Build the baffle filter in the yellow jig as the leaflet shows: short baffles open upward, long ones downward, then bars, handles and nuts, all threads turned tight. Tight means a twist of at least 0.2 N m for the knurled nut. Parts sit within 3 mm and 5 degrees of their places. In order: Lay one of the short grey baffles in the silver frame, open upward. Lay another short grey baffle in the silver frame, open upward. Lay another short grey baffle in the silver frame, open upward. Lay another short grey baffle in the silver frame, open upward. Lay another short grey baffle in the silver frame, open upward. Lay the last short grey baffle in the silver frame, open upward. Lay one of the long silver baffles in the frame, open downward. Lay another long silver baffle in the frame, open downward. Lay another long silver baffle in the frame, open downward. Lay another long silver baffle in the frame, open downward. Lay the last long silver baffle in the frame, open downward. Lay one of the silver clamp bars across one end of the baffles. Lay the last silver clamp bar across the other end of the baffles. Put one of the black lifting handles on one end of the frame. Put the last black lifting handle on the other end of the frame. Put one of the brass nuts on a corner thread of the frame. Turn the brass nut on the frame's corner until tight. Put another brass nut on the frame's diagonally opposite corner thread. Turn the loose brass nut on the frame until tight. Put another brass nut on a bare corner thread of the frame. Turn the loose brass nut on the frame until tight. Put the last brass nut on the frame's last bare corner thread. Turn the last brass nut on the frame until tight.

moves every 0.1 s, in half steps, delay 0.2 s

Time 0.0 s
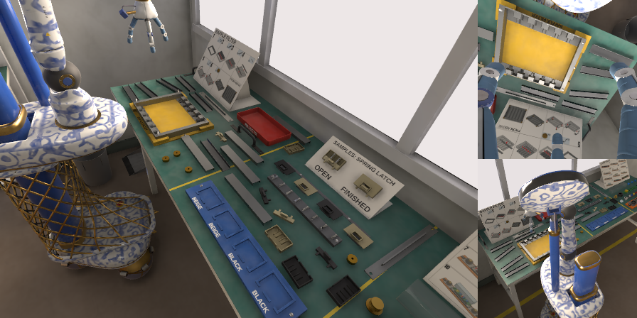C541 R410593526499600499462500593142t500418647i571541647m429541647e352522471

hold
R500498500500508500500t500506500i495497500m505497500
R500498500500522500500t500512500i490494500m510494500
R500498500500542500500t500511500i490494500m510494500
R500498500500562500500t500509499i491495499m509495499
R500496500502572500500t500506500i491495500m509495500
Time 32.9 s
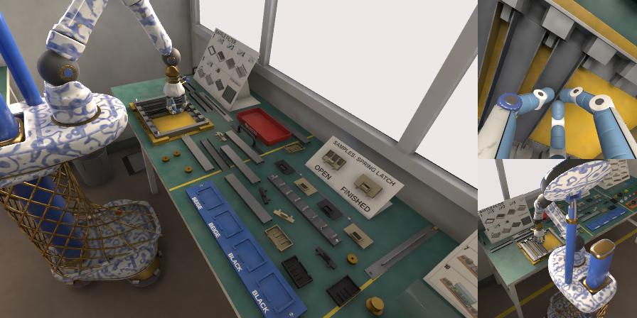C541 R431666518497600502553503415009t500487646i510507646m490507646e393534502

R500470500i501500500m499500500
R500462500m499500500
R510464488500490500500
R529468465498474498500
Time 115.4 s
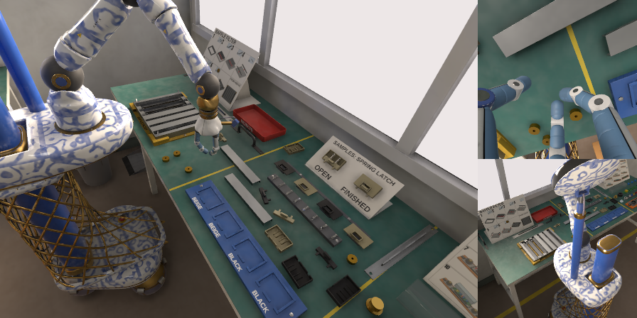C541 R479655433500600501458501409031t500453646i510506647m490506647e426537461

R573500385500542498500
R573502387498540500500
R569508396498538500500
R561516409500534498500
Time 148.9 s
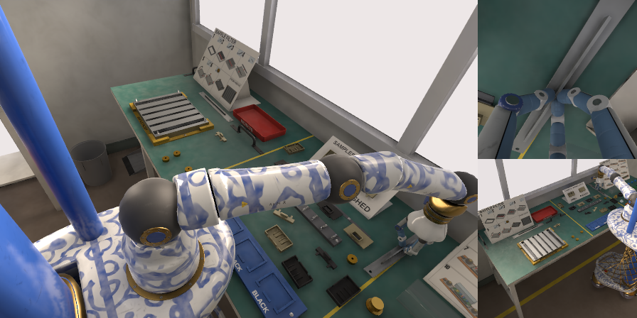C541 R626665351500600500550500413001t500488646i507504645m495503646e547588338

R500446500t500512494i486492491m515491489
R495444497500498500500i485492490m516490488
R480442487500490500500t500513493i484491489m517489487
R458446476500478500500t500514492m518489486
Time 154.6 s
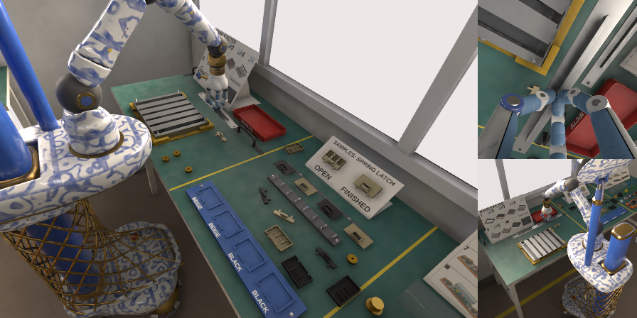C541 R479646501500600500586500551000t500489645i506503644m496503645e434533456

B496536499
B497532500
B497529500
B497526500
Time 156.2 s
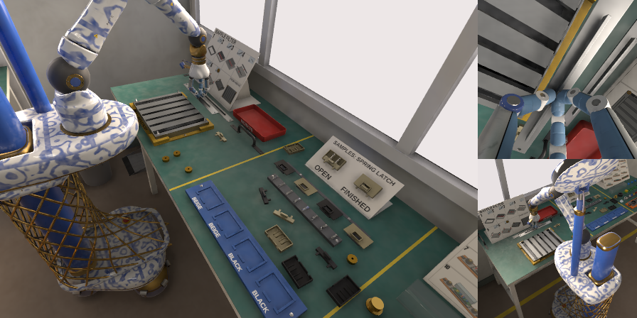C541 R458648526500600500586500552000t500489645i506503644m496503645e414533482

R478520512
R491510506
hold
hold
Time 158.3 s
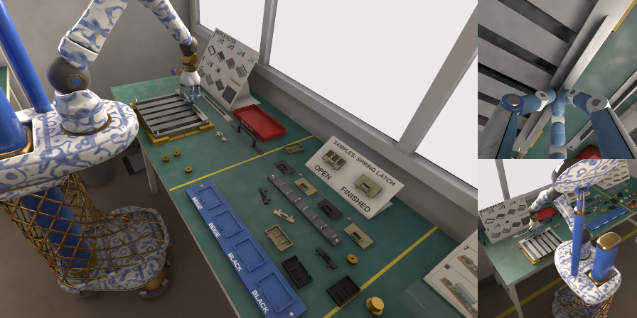C541 R448657527498600500585502553000t500489645i506503644m496503645e413534485

R500510500
R500510500
R500508500
hold
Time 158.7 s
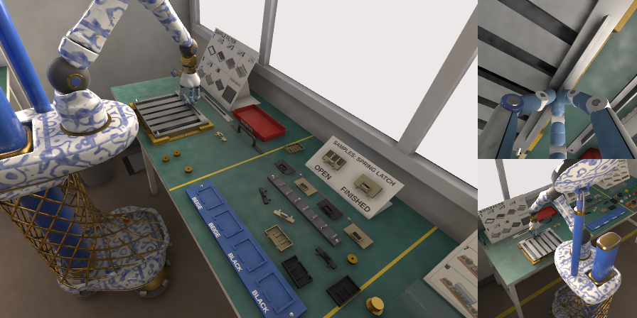C541 R448659527498600500585502553000t500489645i506503644m496503645e414535486

hold
hold
R500500500t500510495i488493492m513492491
Rt500499500i499500500m501500500
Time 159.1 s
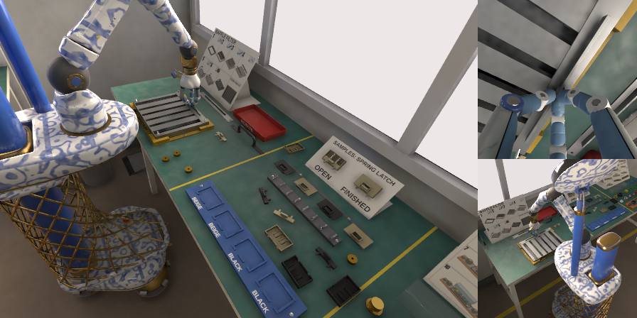C541 R448660527498600500585502553001t500488646i507504645m496504646e414536486

Ri501500500m499500500
Rt500499500i501501500m499501500
Rt500499499i501501499m498501499
Rt500498500i502501500m497501500
Rt500496500i502501500m496502500
Rt500496500i502501500m496501500
Rt500496500
Rm499500500
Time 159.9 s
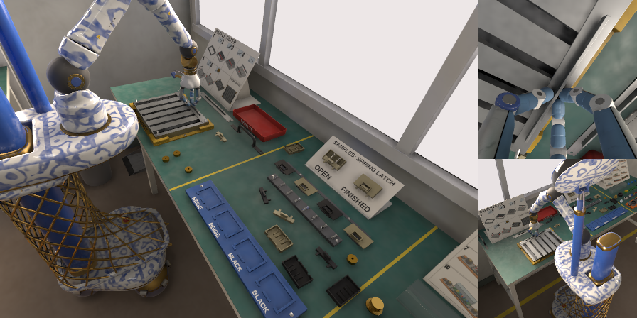C541 R448660527498600500585502553009t500484645i510506645m492506645e414536486

R500490500
R500472498t500501500
R513466508t500502501i502501501m496502501
R541476526500500498500i503502501m495503501
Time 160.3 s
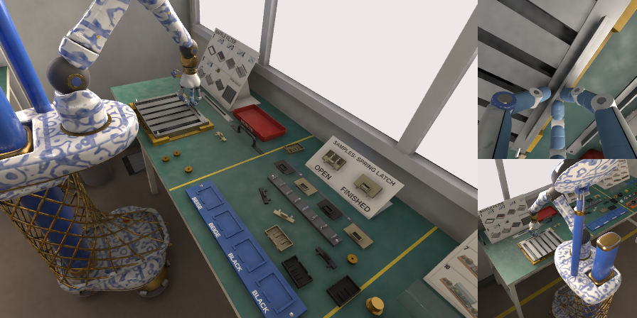C541 R448658527498600500585502553012t500482645i511506645m491506645e413534485

R570492546i503502501
R588498559m497501501
R590506559
R583516554502498498500t500499500
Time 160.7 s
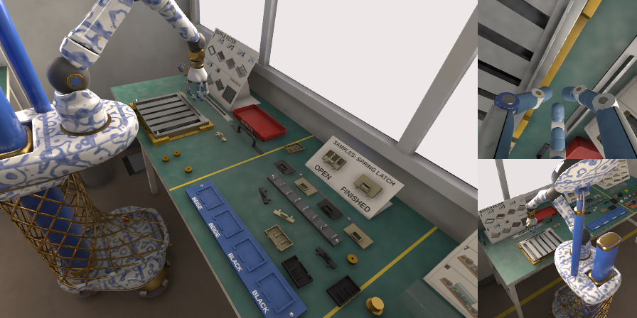C541 R461655535498600500585502553017t500483646i514508646m486509646e418541489

R563526541
R536530523501500496500i501500500
R516524510
hold
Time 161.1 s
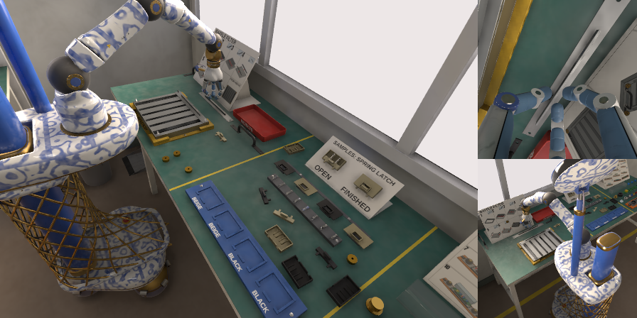C541 R473658543498600500585501553018t500483646i514508646m485508647e425552493

R500504500
R500500500
hold
hold
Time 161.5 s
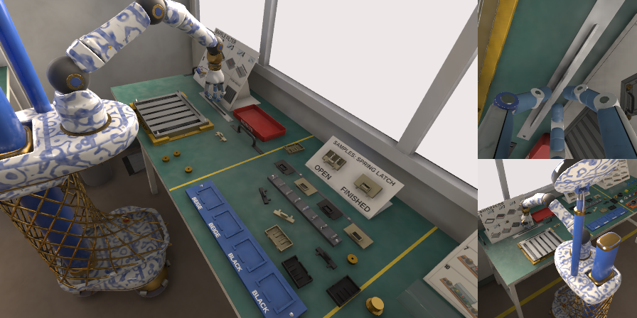C541 R475661544500600500585500553019t500482646i515508646m485508647e426556495

R500518500
R502534500
R502536502
R502530500
R500516500
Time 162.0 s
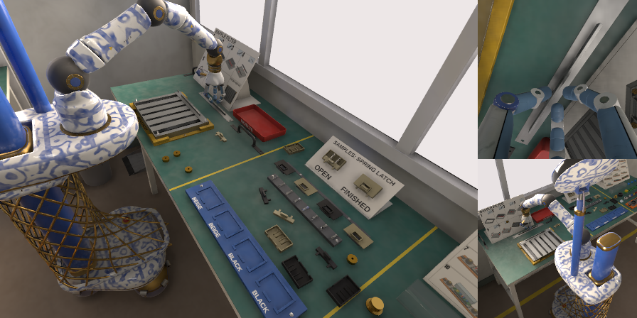C541 R475664544500600500585500553019t500482646i515508646m485508647e427558495

hold
hold
Rt500504500i496498500m504498500
hold
Rt500499500
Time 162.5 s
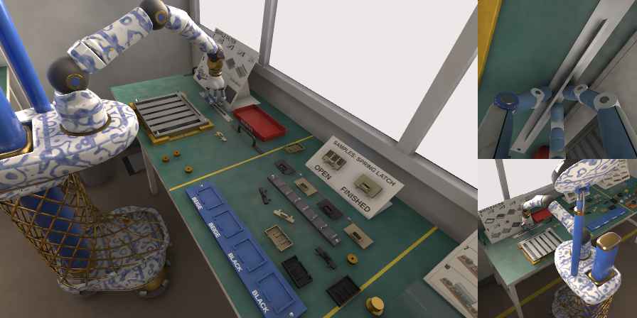C541 R475668544500600500585500553018t500482646i515508646m486508646e427560496

Ri496498500m504498500
hold
Ri496498500m504498500
Ri501500500m504498500
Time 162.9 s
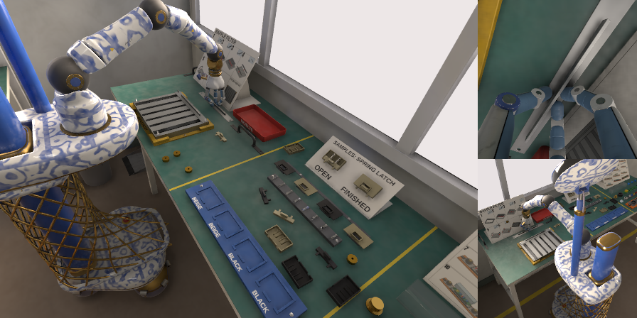C541 R475668544500600500585500553012t500482647i511506646m490506646e427560496

Rm504498500
Ri501501500m504497500
R498504500t500501500i499499500m501499500
Rt500509496i489494494m510493493
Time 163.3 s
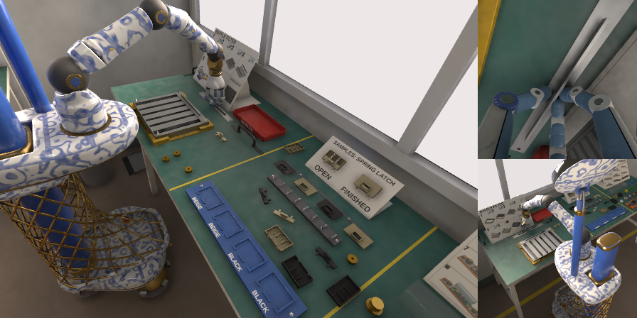C541 R475668544500600500585500553009t500482646i510506646m493505647e427560496

Rt500517492i479488486m519488485
Rt500519489i476486481m524486480
Rt500517491
R500492500i478488483
R500478500t500516491
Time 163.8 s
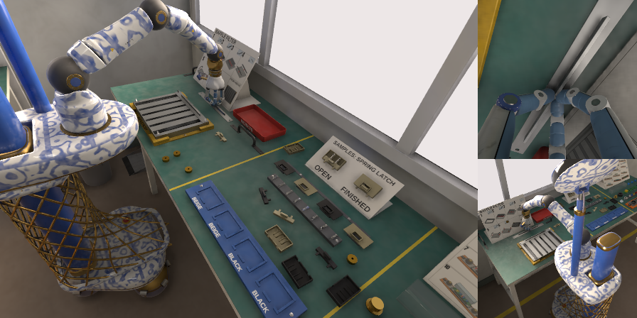C541 R475668544500600500585500553000t500488644i506502644m496502645e427560496

R494458499
R483436495
R457430486
R425438475
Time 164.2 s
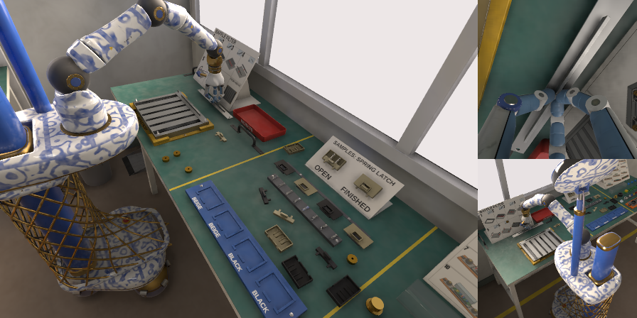C541 R474662544500600500585500553000t500488644i506502644m496502645e426557495

R400456469500502502500
R387472465
R383484462498502502500
R381486462
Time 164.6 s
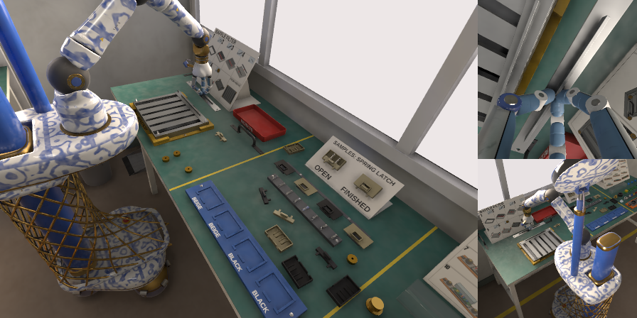C541 R455651538500600501585499553000t500488644i506502644m496502645e413537489

R381488462
R381488462
R387488465498502502500
R398490468
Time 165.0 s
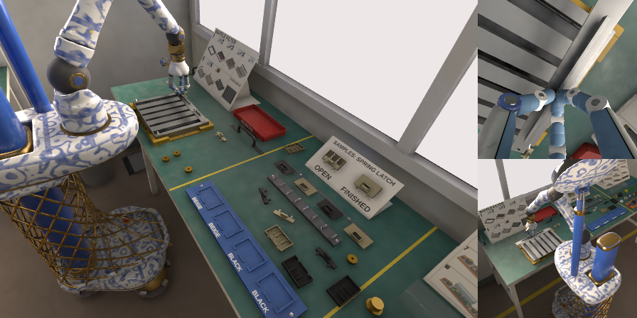C541 R430648530500600501585499552000t500488644i506502644m496502645e400525483

R419492474
R443494483
R466496489
hold
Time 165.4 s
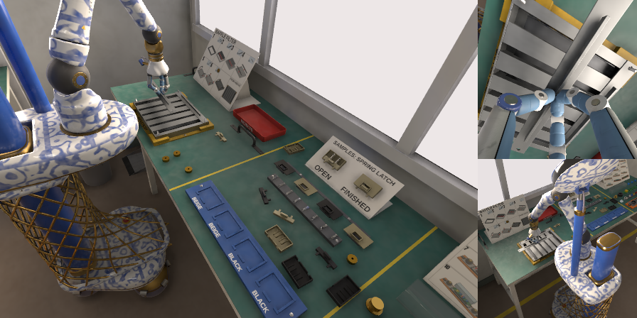C541 R413646524500600501586499551000t500488644i506502644m496502645e391520479

hold
hold
B498498500
B493490502
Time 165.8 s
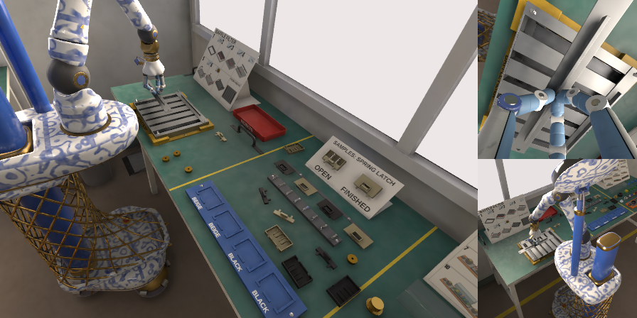C541 R411646524500600500586500551000t500488644i506502644m496502645e390519478

B487480504
B481471505
B478467505
B479467506
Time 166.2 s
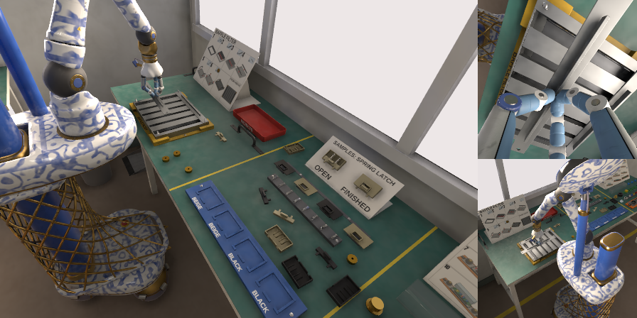C541 R410646515500600500585500552000t500488644i506502644m496502645e389520469

B482472505
B487480503
hold
hold
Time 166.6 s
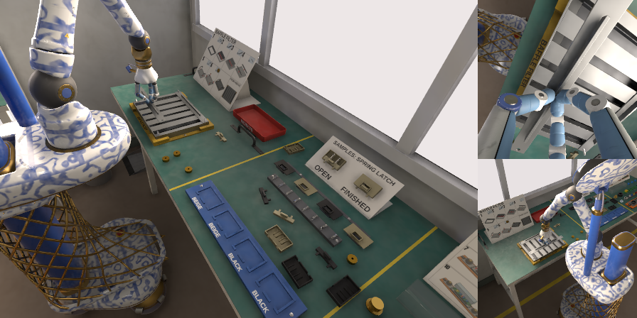C541 R408646502500600500585500553000t500488644i506502644m496502645e388519456

hold
hold
hold
hold
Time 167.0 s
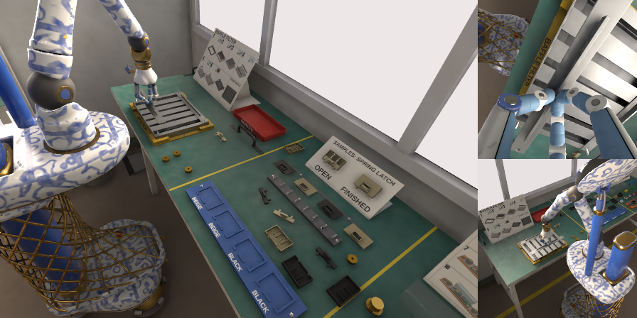C541 R408646502500600500585500553000t500488644i506502644m496502645e388520456

hold
hold
R500514500
R498528502
